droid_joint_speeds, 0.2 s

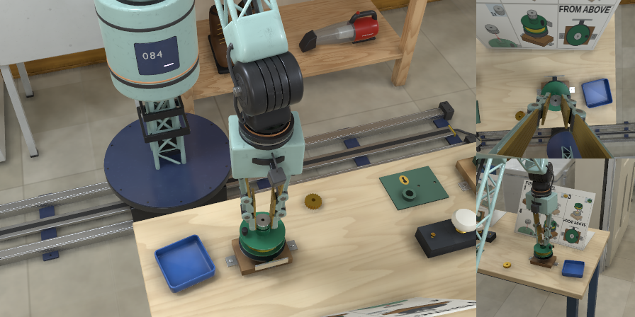R joints -6 44 90 0 46 -163, 880 84 137, 0 0 -100, -19 -98 0, 29. Torso joints 161. Camera 1510 -137 1052, -64 18 -75, 28 96 -1

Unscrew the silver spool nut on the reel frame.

[0.00, 0.00, 0.00, 0.00, 0.00, -0.02, 0.78, 0.000]
